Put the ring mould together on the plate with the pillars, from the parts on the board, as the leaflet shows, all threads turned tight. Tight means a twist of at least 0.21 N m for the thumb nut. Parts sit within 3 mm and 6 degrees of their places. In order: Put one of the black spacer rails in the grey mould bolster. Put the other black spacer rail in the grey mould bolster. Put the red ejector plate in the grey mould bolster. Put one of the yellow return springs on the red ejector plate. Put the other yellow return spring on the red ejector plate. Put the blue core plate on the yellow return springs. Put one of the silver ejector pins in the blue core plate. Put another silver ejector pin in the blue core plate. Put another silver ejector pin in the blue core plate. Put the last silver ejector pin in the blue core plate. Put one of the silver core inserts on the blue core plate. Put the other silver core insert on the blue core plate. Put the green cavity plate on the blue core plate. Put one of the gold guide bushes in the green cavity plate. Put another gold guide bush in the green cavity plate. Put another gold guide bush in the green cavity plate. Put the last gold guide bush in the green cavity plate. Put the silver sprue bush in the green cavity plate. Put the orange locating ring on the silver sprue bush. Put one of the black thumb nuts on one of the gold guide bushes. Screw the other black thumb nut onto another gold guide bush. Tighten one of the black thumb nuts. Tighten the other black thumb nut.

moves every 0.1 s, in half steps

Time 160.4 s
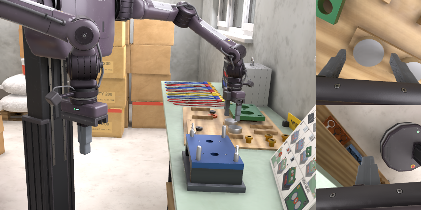C514 R460582446500600500414500552000e394486426 L589608615500600500533500406078e530496633

L497530500
L497514500
hold
hold
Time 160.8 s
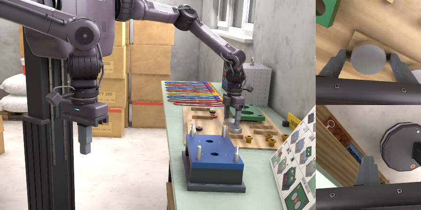C514 R460582446500600500414500552000e394486426 L589613615500600500533499406078e530498631

L497498500500500500472
hold
hold
hold
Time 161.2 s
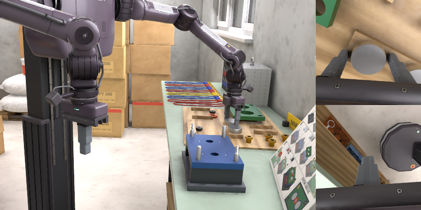C514 R460582446500600500414500552000e394486426 L589613615500600500533500406066e530498631

hold
hold
hold
hold
L497460500
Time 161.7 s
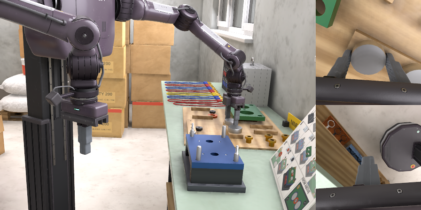C514 R460582446500600500414500552000e394486426 L589613615500600500533500406060e530498631

L496422499
L493404485
L483404466
L473416439
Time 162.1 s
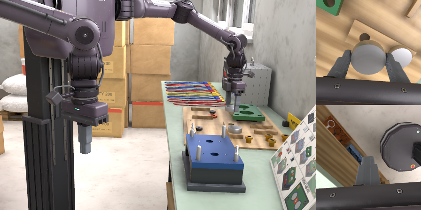C514 R460582446500600500414500552000e393486426 L588596612500600500533499406060e527491638

L465434418
Re506500500 L461450406e513480481
L459458401
L458466400
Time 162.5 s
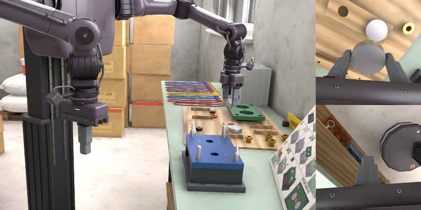C514 R460582446500600500414500552000e394486426 L579584590500600500533500406060e527487637

L455472400
L455476400
L455478400e528490440
L455482400e528490437
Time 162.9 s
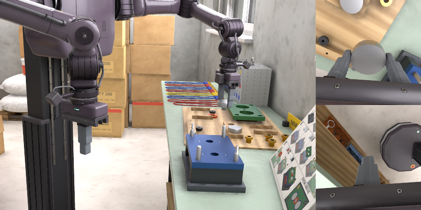C514 R460582446500600500414500552000e393486426 L570580568500600500533500406060e532485628

L457486399500500500500e526492433
Re508496500 L457490399
L457492399
L455498400e519492412
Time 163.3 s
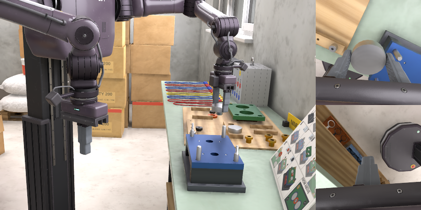C514 R460582445500600500414500552000e393486426 L562579548500600500533500406060e537484613

L457504401e513488407
L458510403
L458518406
L465530421
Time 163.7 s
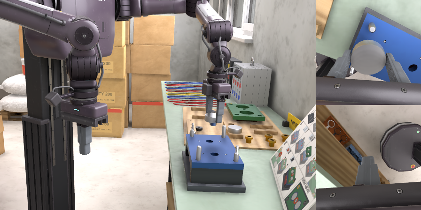C514 R460582445500600500414500552000e393486426 L552583524500600500533500406060e539485593

L473540442
L484538468
L493528490
L499514504
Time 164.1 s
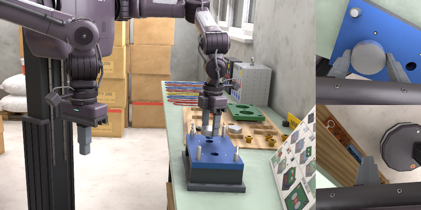C514 R460582445500600500414500552000e393486426 L549591517500600500533500406060e538490584

hold
hold
hold
L499496501
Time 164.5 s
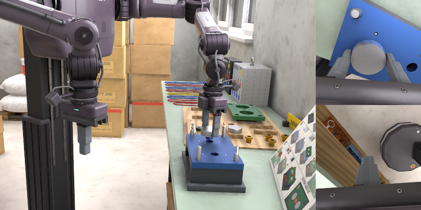C514 R460582445500600500414500552000e393486426 L549591517500600500533500406060e538491584

hold
hold
L500496506
hold
hold
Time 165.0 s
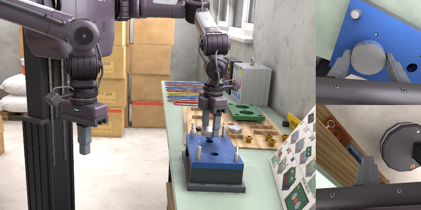C514 R460582445500600500414500552000e393486426 L549591517500600500533500406060e538491584

hold
L497498503
L499504504
L500506503
L500506503
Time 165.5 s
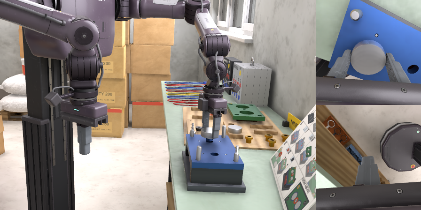C514 R460582445500600500414500552000e393486426 L549593518500600500533500406060e538491584

L499508504
L499508504
L497506503
L497506503
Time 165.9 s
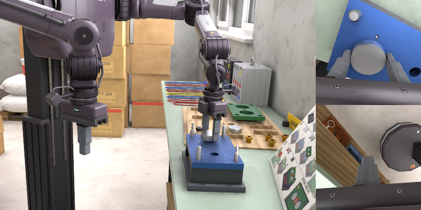C514 R460582445500600500414500552000e393486426 L549595518500600500533500406060e538493584

L500508503
L500508503
L499504504
hold
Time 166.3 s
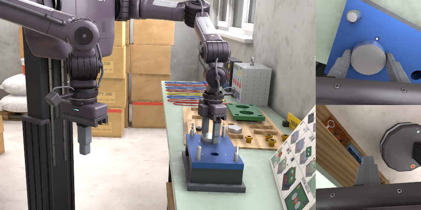C514 R460582445500600500414500552000e393486426 L549597518500600500533500406060e538494583

hold
L497500503500500500513
hold
hold
hold
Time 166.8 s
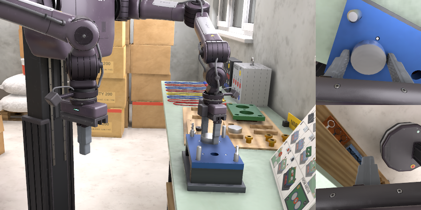C514 R460582445501600500414500552000e393486426 L549598518500600500533500406072e538494583

hold
hold
hold
L500498503
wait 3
L499466504e501480501
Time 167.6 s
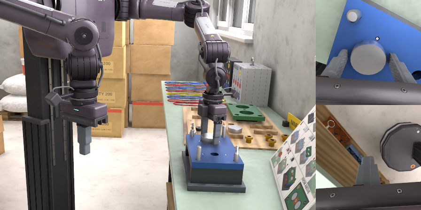C514 R460582445500600500414500552000e393486426 L549598518500600500533500406073e538494583

L500432506500500500506e502462510
L507426518e504460524
L516440538e503466534
L532462562
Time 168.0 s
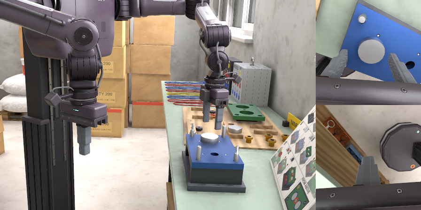C514 R460582445500600500414500552000e394486426 L551584521500600500533500406079e539486589

L543484584
L548502597
L549510596
L548518594
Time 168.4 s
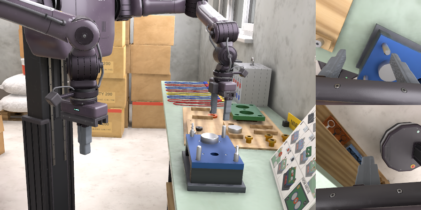C514 R460582445500600500414500552000e394485426 L560583538500600500533500406079e539485605

L546522593
L546526593e491504550
L546526590e491504541
L546528590e492508534
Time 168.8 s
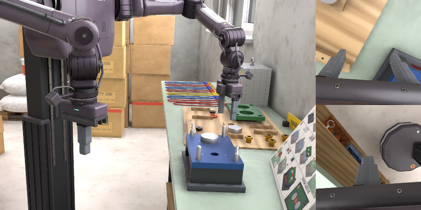C514 R460582445500600500414500552000e394486426 L571588558500600500533500406079e536486617

L546532590
L545536589
L542538586
L538534573
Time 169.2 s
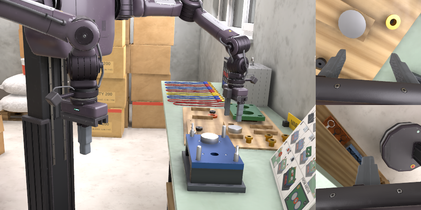C514 R460582446500600500414500552000e394485426 L582597579499600500533500406079e535489623

L530532563
L520528545
L512520525e501522496
L503510511
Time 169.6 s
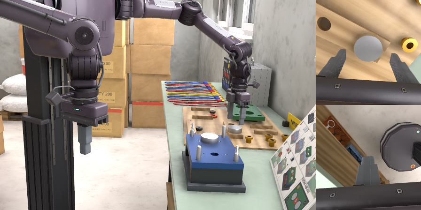C514 R460582446500600500414500552000e394485426 L587603589499600500533500406079e534493624

hold
hold
hold
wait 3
L496498499
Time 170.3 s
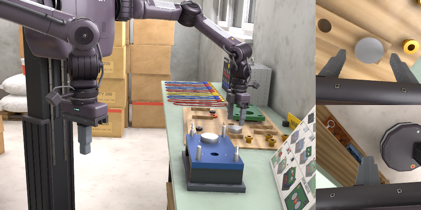C514 R460582446500600500414500552000e394486426 L588604590500600500533500406079e534494624

hold
hold
hold
L499522499
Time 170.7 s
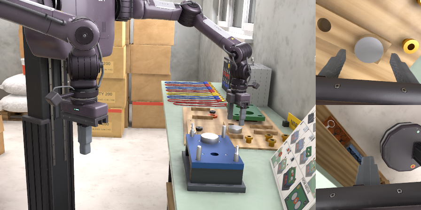C514 R460582446500600500414500552000e394486426 L588604590500600500533500406079e534494624

L499544499
L499544499
L500530500
L499514501
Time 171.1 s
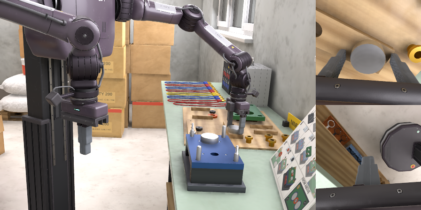C514 R460582446500600500414500552000e394486426 L588613590500600500533500406079e535498620

hold
hold
L497496500500500500472
L497498500
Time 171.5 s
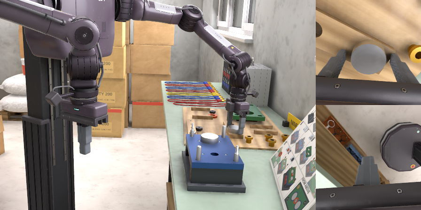C514 R460582446500600500414500552000e393486426 L588613590500600500533500406078e535499620

hold
hold
hold
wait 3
L499460501
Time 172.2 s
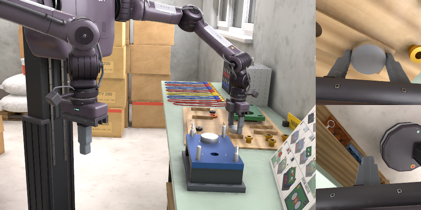C514 R460582446500600500414500552000e394486426 L588613590500600500533500406060e535499620

L497422497
L493402485
L483402466
L473418439e503464491
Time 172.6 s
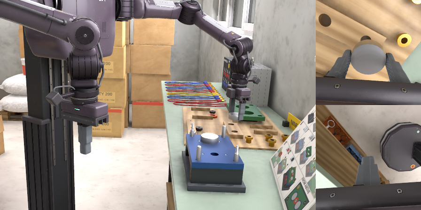C514 R460582446500600500414500552000e393486426 L586595586500600500533500406060e533491626

L465436415
L462452404
L461460400
L459466399
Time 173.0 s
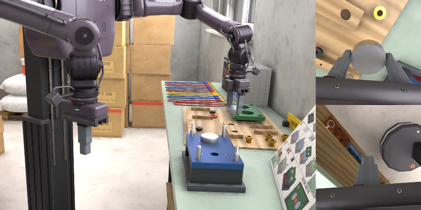C514 R460582446500600500414500552000e394485426 L580586569500600500533500406060e536486620

L457470399
L457476399e515492433
L457480399e513492423
L458482397e511498421
